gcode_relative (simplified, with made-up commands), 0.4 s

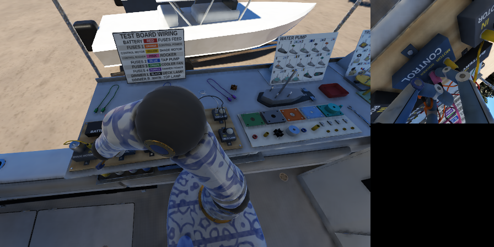R 344 410 53, 49 22 -85, 78 33 53, 26, tips 0 28 102, 12 8 144, -17 9 144. Base. Head -8 55. Camera 12 141 649, 57 -8 -82, -14 -99 0

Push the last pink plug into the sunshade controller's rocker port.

G91 G1 X0.0 Y0.2 Z0.9 A0.0 B0.0 C0.0 S33.3
M100 (index) 13.9 3.5 -1.4
